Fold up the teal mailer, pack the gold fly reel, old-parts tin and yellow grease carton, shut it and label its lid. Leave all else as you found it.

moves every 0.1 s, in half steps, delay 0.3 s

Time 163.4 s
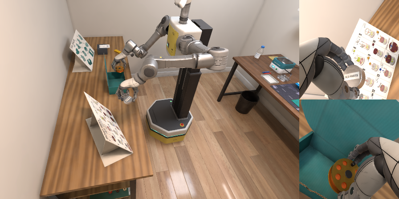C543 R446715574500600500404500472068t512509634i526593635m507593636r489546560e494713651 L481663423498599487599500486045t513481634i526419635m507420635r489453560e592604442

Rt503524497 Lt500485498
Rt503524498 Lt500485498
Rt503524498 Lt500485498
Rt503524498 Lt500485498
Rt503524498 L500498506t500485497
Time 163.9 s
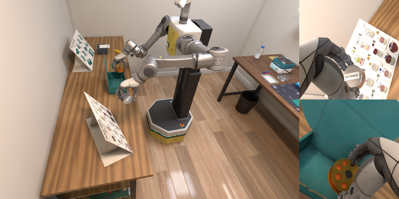C543 R446715574500600500404500472068t512509634i526593635m507593636r489546560e494713651 L480662423498599487599500486045t513481634i526419635m507420635r489453560e592604442

Rt503524498 L495506515500502500500t500485497
Rt503524497 L486518528500506500500t500485497
Rt503524497 L478530540500510500500t500485498
Rt503524497 L472540551500512500500t500485498
Rt503524498 L466548564500514500500t500485498e465526489
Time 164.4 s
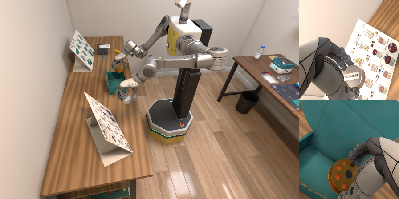C543 R446715574500600500404500472068t512509634i526593635m507593636r489546560e494713651 L479664425498599487599500485045t513481634i526419635m507420635r489453560e592604442

Rt503524498 L466556575498516501500t500485497e460536487
Rt503524498 L466564584500516500500t500485497e455544486
Rt503524498 L465566591501516502500t500485497e449554487
Rt503524498 L467570601501516502500t500485498e449570487
Rt503524497 L470570610500514500500t500485498e445590488
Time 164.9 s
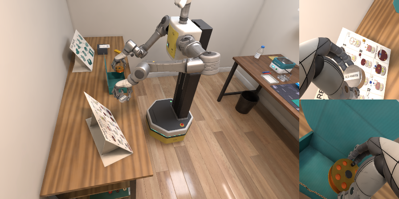C543 R446715574500600500404500472068t512509634i526593635m507593636r489546560e494713651 L470677441497599487596499472045t513481634i526419635m507420635r489453560e584609439

Rt503524497e500498500 L472570620500512500500t500485498e445614493
Rt503524497 L477568625499508503500t500485497e449636502
Rt503524498 L484558622t500485497e447644514
L492542610501496502500t500485497e453646527
L497530597500490500500t500485498e457642538
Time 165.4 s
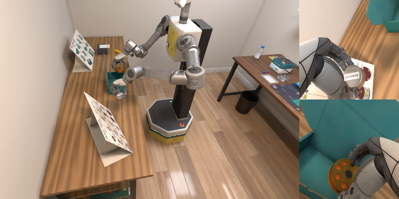C543 R446715574500600500404500472068t512509634i526593635m507593636r489546560e494713651 L461697470496599487592499460045t513481634i526419635m507420635r489453560e570630436

L503520584500486500500t500485498e461628547
L507514573500482500500t500485498e463616552
L510506559498478501500t500485497e468606557
L512502545498476501500t500485497e472592557
L515500535498476501500t500485497e478576555
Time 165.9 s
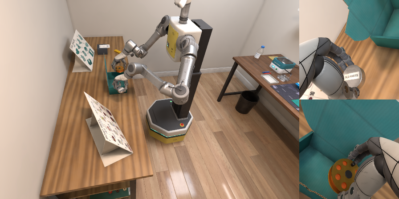C543 R446715574500600500404500472068t512509634i526593635m507593636r489546560e494713651 L460707496496599488595500468045t513481634i526419635m507420635r489453560e559668444

L517498525499476498500t500485498e482562549
L515496515499478498500t500485498e485546541
L513498510497484499500t500485498e489534531
L509498505498490501500t500485497e491520521
Lt500485497
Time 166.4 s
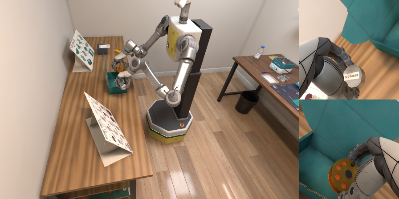C543 R446715574500600500404500472068t512509634i526593635m507593636r489546560e494713651 L463708506499599487600500491045t513481634i526419635m507420635r489453560e553692458

Lt500485497
Lt500485498
Lt500485498
Lt500485498
Lt500485497
Lt500485497
L499498503t500485497
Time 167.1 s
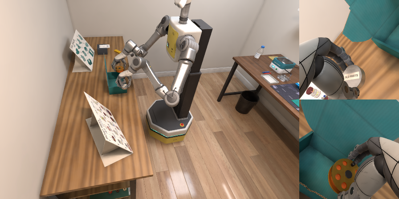C543 R446715574500600500404500472068t512509634i526593635m507593636r489546560e494713651 L464708506499599486600500497045t513481634i526419635m507420635r489453560e552697463

Lt500485498
Lt500485498
Lt500485498
Lt500485497
R498508501 Lt500485497
R484538498500502500500 Lt500485497
R474566496 Lt500485497
R474576496500502500500 Lt500485498
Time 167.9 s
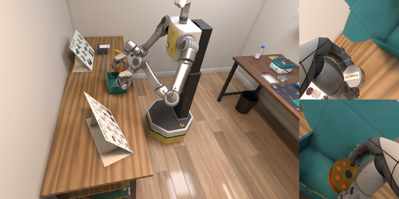C543 R446715574500600500404500472068t512509634i526593635m507593636r489546560e494713651 L464708506499599486600500497045t513481634i526419635m507420635r489453560e552697463

R479574496 Lt500485498m500508497
R486570497 Lt500485498
R491564499e514508513 Lt500484498
R494558502 Lt500484497m500507498
R497554503 Lt500484497
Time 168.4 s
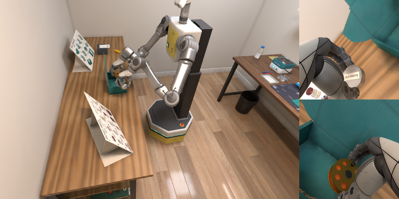C543 R440731572501600501404501473068t512509634i526593635m507593636r489546560e498716653 L464708506499599486600500497045t513482634i526420635m507420635r489453560e552697463

R501544502 Lt500484497
R503530501 Lt500484497
R503514501 Lt500484497
Lt500484497
Lt500484497
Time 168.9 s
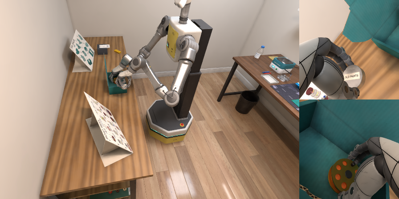C543 R439747572500600501404500473068t512509634i526593635m507593636r489546560e502718655 L464708506499599486600500497045t513482634i526420635m507421634r489453560e552697463

Lt500484497
R501498502t502516499i499492500m500492499 Lt500484497
Rt500504500i500498500m500498500 Lt500484497
Rt500499500i500501500m500501500 Lt500484497
Lt500484497
R501496502i500501500m500501500 Lt500484497
R501494502t500499500i500501500m500501500 Lt500484497
R501488502t500497500i500504500m500504500 Lt500484497
R503470501t499494500i500506500m500506500r500498504 Lt500484497
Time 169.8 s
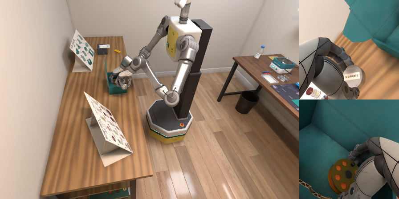C543 R439749572500600500404500473072t511506634i526595635m507594636r489546560e503719656 L464708506499599486600500497045t513482634i526420635m507421634r489453560e552697463

R503448503t499496500i500504500m500504500r500497507 Lt500484497
R507426501r500498508e474484494 Lt500484497
R510412502r500499506e467480490 Lt500484497
R516406506t500501500r500500504e470482486 Lt500484497
R517418519500502500500e477486492 L499498509t500484497
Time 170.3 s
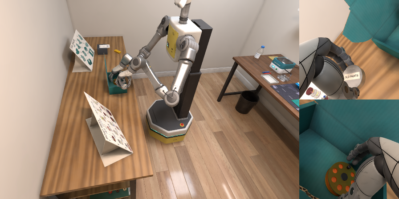C543 R439743572500600500404500474082t511501634i526600635m507600636r489544564e501718655 L464708506499599486600500497045t513482634i526420635m507421634r489453560e552697463

R505452554500508500500 L492498527500498500500t500484497
R492484588501516497500 L483500548t500484497
R484498607501518497500 L476502562499498498500t500484497
R485498608500518500500 L475502565498496501500t500484498
R486498606501520502500e522498569 L475502565500496500500t500484498
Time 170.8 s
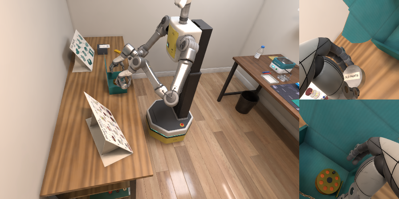C543 R441723577499600500403499476082t511502634i526600635m507600636r489543571e496715656 L463708508499599487600500498045t513482634i526420635m507421634r489453560e549697464

R486498606500520500500e522494567 L476502567500498500500t500484497
R484498607502518499500e525492563 L475504565500496500500t500484497
R485498604502518499500e525492559 L475504565t500484497
R485498604503520501500e526490556 L475502565501498502500t500484497
R485498604501520502500e526490556 L477502564501496502500t500484497
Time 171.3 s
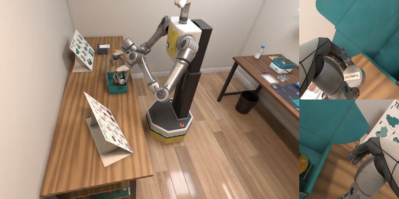C543 R437722606500600499400500494082t511502634i526600635m507600636r489543571e503715674 L456709525500599486600500500045t513482634i526420635m507421634r489453560e535701476

R487498603500518500500 L477502564t500484497
R487498603502518499500 L476506562500498500500t500484497
R485498604502518499500 L477514558500498500500t500484497
R484496602501520502500 L482524549501496502500t500484497m500506499
R486496601501520502500 L489540535t500484498
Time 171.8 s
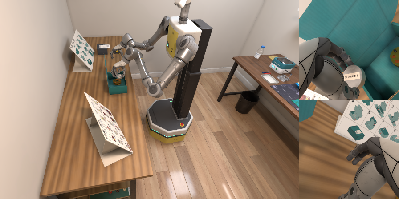C543 R432722635500600499401500511082t511502634i526600635m507600636r489543571e511713690 L449710543501599486600500504045t513482634i526420635m507421634r489453560e523702491

R489496602503518501500e522480543 L493556518t500484497
R487496603503518501500e520476542 L493570503t500484497m500507498e519514499
R486496601503520501500 L490578498t500484497
R486498601500520500500 L489578494t500485497
R484498602500518500500 L491576495t500485497
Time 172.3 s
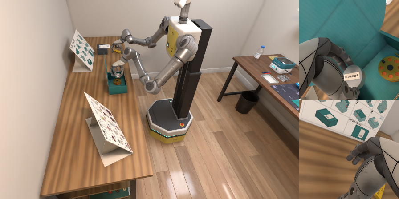C543 R428722664500600499404501529082t511502634i526600635m507600636r489543571e519708702 L444720555501599486600500506045t513481634i526420635m507420635r489453560e520705500

R487496603503518501500 L494568496t500484497
R487496603503520501500 L498560496t500484497
R486500601501520502500e503478523 L501548497t500484497e512508502
R485504599503518501500 L504538498t500484497e506504500
R489518592503516501500 L504520498t500484498e503502501
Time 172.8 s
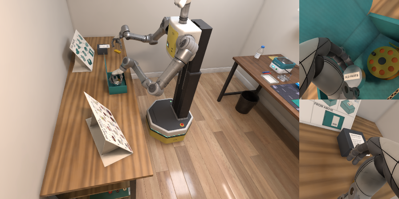C543 R423722692500600499411501545082t511502634i526600635m507600636r489543571e524703711 L441741554501599486600500506045t513481634i526420635m507420635r489453560e526709500

R492528573501514502500 Lt500484498
R497518538 Lt500485498
R499504509 Lt500485497
Lt500485497
Lt500485497
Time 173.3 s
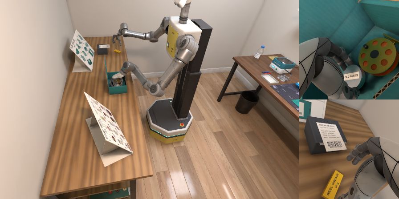C543 R420726718500600499419501559082t511502634i526600635m507600636r489543571e525699715 L441749554501599486600500506045t513481634i526420635m507420635r489453560e528711500

Lt500485498
Lt500485498
R502498495 Lt500485498
Lt500484498
R503496497 Lt500484498
Lt500485498
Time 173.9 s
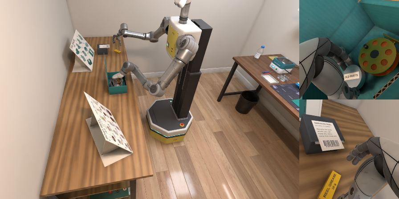C543 R419727720500600500420500559082t511502634i526600635m507600636r489543571e525699715 L441749554501599486600500506046t513482634i526420635m507420635r489453560e528711500

Lt500485497
Lt500485498
R501496497t499496500i500503500m500504500 Lt500493499i499503499m500503499
Rt499493500i500507500m500508500 Lt500500501i500499500m500500501
R499496498t499492500i499507501m500509500 Lt500501500m500499500
Ri499506500 L503498497
Ri500502500 L503496497t500500499i500499500m500499499
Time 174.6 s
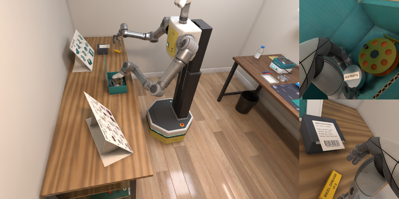C543 R419727719500600500420500559083t510501634i526601635m507601636r489543571e525700715 L441749554501599486600500506046t513482634i526419635m507420635r489453560e528711500

R504496498t500499500 L502492499t500501500i500498500m500498500
L502478499t499504500i500494500m500494500r500501501
Ri500502499 L502460499r500502505
L504438500t500501500r500501506
L509420501i500499500r500501506
